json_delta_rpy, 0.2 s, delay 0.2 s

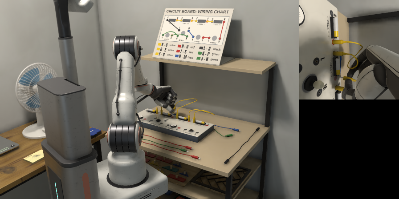R 615 332 821, 47 -53 -70, 74 67 0, 0, tips 24 52 155, 26 78 157, 10 64 89, -14 61 80, -32 60 72. Camera -537 -967 1519, 56 75 -34, 79 -61 -5

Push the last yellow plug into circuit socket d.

{"arm": {"position": {"x": -4.5, "y": -1.3, "z": -3.2}}}
